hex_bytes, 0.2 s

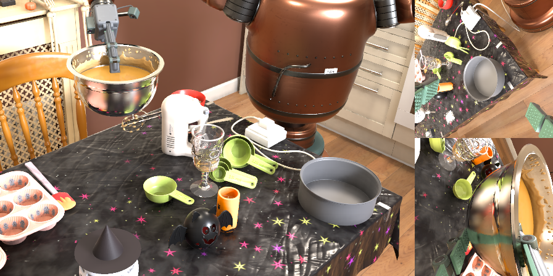R -212 576 1261, 24 65 -72, 21 -76 -61, 54. L 625 528 1155, -63 77 11, 75 64 -15, 138. Camera 857, 3 51 86, 100 -6 0

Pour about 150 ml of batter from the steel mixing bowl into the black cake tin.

A078C68BA8328B9748AE8800800800800800800000
